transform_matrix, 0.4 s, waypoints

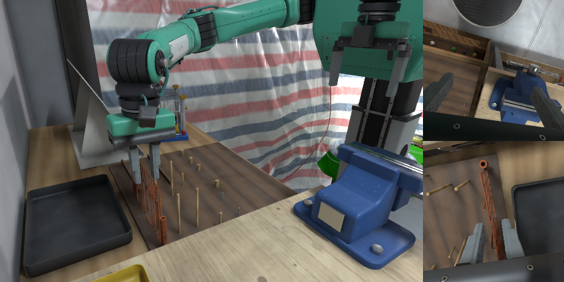R 739 -65 124, 0 0 -100, 100 -10 0, 24. L 323 102 282, 0 0 -100, 0 100 0, 110. Base. Camera 911 373 387, -55 -74 -39, -81 59 2
right matrix: 0.097 0.995 0.001 0.739 0.995 -0.097 0.004 -0.065 0.004 0.001 -1.000 0.124; gripper: 0.024
left matrix: -1.000 0.000 -0.002 0.323 0.000 1.000 0.001 0.102 0.002 0.001 -1.000 0.282; gripper: 0.110
base: 0.000 0.000 0.000

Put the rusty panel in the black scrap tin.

right matrix: 0.097 0.995 0.003 0.740 0.995 -0.097 0.004 -0.065 0.004 0.003 -1.000 0.113
